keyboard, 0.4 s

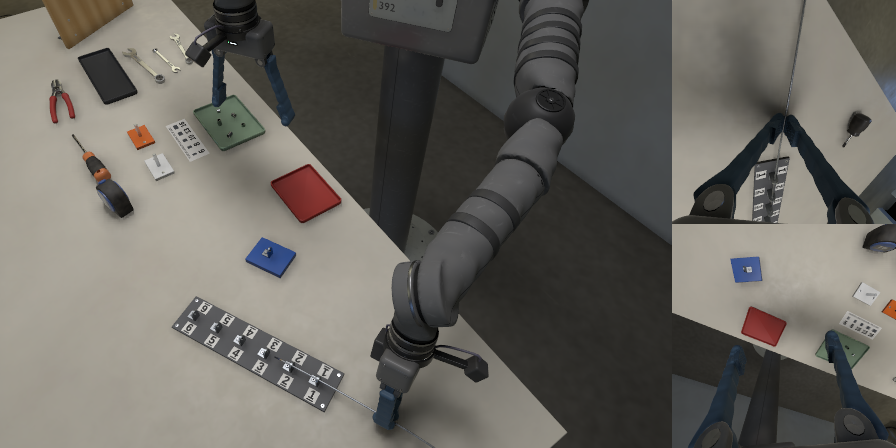R -149 541 677, 0 100 0, -93 0 38, 124. L 76 747 203, -14 93 -33, -47 -35 -81, 1. Camera 777, 0 79 61, 100 0 0

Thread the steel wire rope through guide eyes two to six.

L> a10 r27 w7 k8 q1 l10 x1
